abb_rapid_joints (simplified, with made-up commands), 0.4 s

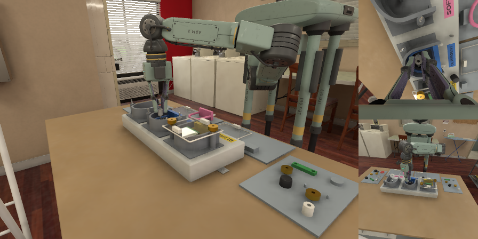R joints -43 111 80 94 68 98 56, 726 -69 116, 0 0 -100, -94 35 0, 15. Torso joints 589. Base. Camera 1073 500 309, -56 -75 -34, -79 61 -3
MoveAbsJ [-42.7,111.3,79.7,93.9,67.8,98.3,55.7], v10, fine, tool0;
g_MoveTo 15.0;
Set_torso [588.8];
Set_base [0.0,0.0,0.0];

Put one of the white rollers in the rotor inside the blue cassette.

MoveAbsJ [-43.0,110.6,80.3,94.6,68.5,97.5,55.6], v30, fine, tool0;
g_MoveTo 9.3;
